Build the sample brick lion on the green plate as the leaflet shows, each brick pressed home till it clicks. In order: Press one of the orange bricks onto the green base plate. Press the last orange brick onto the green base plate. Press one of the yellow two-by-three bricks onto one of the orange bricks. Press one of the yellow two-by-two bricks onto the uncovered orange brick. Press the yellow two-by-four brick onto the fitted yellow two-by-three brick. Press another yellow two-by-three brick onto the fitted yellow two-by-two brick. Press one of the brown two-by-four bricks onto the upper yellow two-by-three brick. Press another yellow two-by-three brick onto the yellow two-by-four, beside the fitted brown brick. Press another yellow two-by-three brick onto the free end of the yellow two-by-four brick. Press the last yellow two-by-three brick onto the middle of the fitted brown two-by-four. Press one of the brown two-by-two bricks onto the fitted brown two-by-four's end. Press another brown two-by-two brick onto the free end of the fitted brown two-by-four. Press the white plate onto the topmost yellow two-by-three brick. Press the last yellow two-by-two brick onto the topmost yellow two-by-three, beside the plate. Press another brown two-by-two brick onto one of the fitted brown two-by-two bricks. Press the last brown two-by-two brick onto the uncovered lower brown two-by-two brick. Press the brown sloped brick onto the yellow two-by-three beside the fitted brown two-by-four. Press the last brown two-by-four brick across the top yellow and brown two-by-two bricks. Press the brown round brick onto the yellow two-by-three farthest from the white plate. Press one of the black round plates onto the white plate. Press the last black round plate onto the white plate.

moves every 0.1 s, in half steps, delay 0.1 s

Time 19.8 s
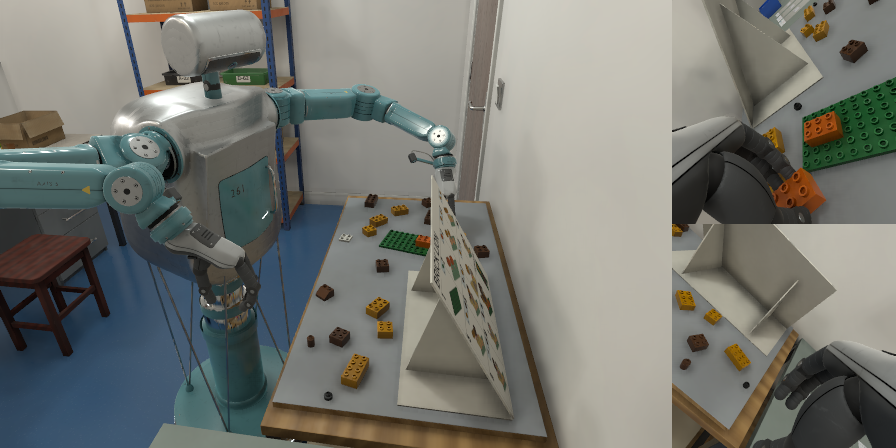C528 R454608395500600500598500480043t515518625i521576625m504576625e358554398 L567645534501600499503501600026t515474624i521433625m504433625e519578604

L395494468499548503500
L405496472498544501500e497494507
L415504477498538501500
L430512481501532502500
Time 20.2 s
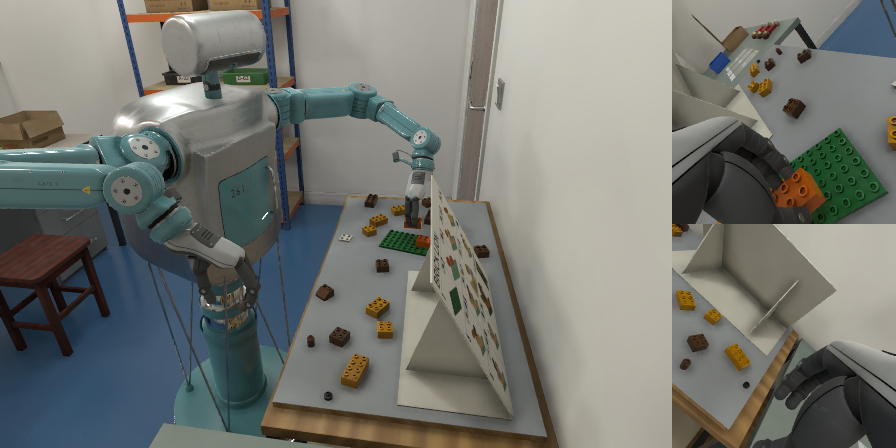C528 R454608395500600500598500480043t515518625i521576625m504576625e358554398 L546645528500600499534501594026t515474624i521433625m504433625e518577606

L455526486501520502500
L477532494
L492524498498502501500
hold
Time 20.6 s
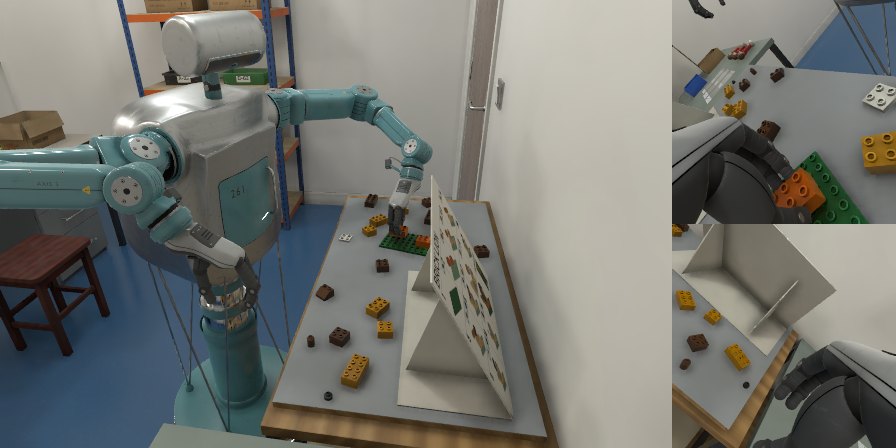C528 R454608395500600500598500480043t515518625i521576625m504576625e358554398 L539650526500600499543501590026t515474624i521433625m504433625e518579605

hold
L500500500
L500502500
L501506497500502500500
L501512494500504500500
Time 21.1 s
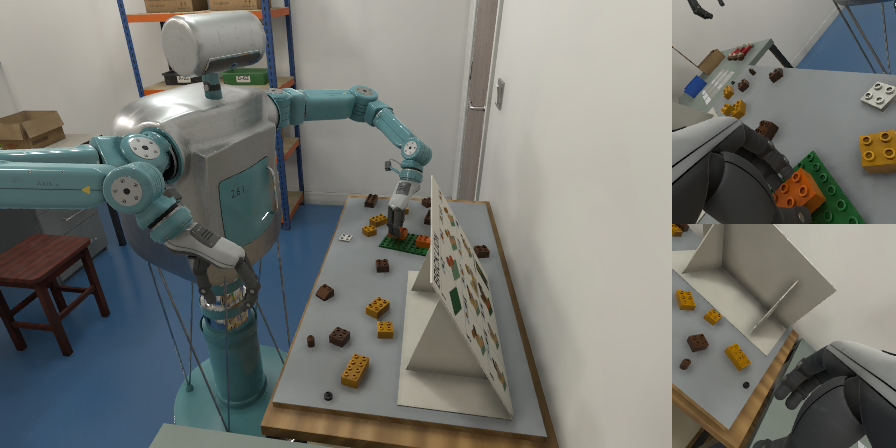C528 R454608395500600500598500480043t515518625i521576625m504576625e358554398 L539651526500600499544501590026t515474624i521433625m504433625e519580604

L501510497500504500500
hold
hold
hold
L499498498
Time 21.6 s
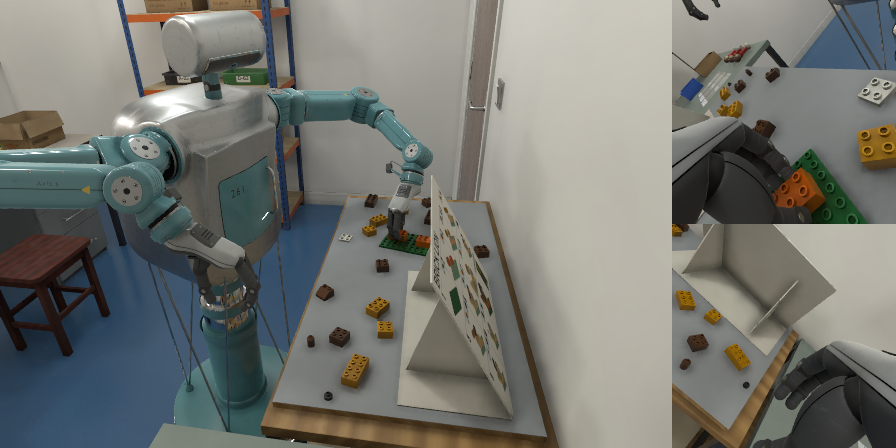C528 R454608395500600500598500480043t515518625i521576625m504576625e358554398 L539652526500600499545501589026t515474624i521433625m504433625e519581603

hold
hold
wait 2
L500504500
L500510500
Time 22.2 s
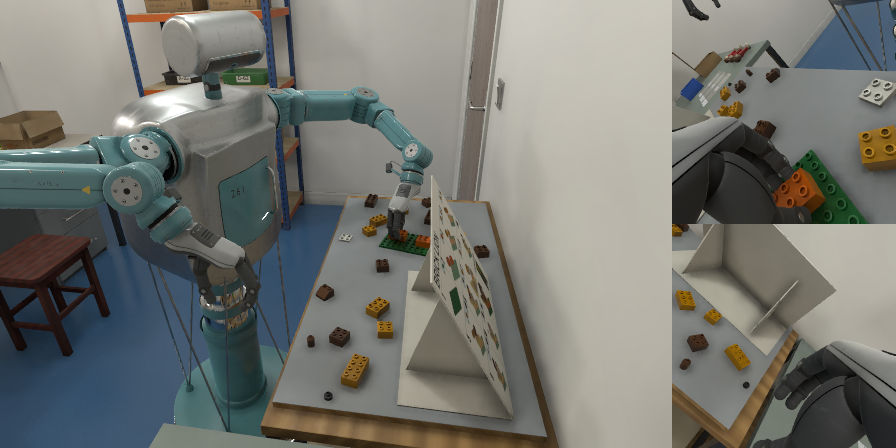C528 R454608395500600500598500480043t515518625i521576625m504576625e358554398 L539652526500600499545501589026t515474624i521433625m504433625e519581603

L500514500
L500518500
L501524502
L501528502
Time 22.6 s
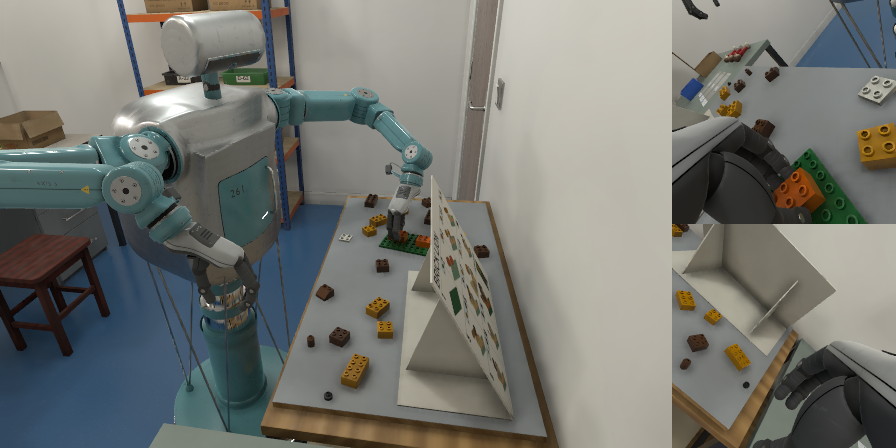C528 R453608395500600500598500480043t515518625i521576625m504576625e358554398 L539654525500600498545501589026t515474624i521434625m504433625e519582603

L501522502
hold
hold
L499512503
L499504503
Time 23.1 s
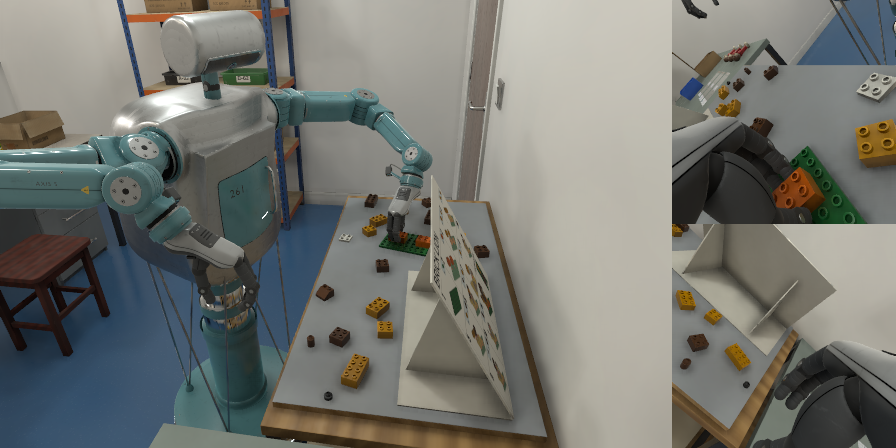C528 R453608395500600500598500480043t515518625i521576625m504576625e358554398 L539654525500600498545502589026t516475624i521434625m504434624e519582603

L501502502
Lt501482495i500511497m501505498
L501502502t500494499i500504499m500502499
L501500502t500501500i500499500m500499500
L500498500t500501500
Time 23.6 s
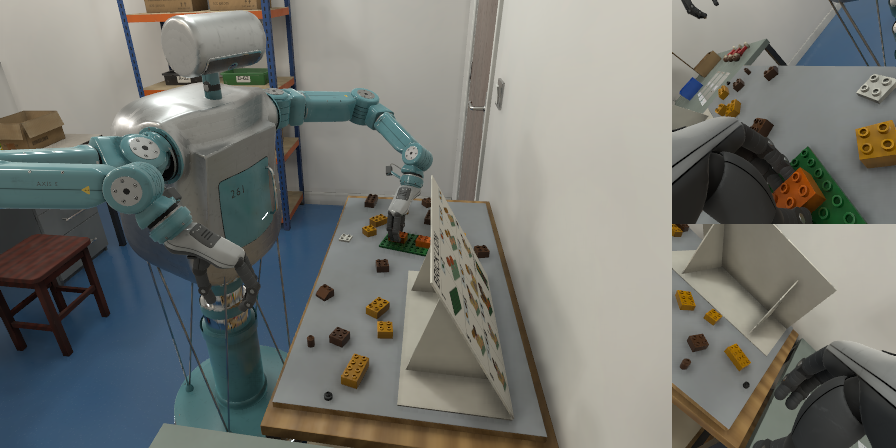C528 R454608395500600500598500480043t515518625i521576625m504576625e358554398 L539654525499600499545501589028t515476624i521432625m504432625e519582603

L502494499t500502500i500499500m500499500
L509476496t500502500i500498500m500498500e502486499
L519456490500496500500t500502500m500498500e506478494
L543454474500490500500t500507500i500492500m500491500e515480476
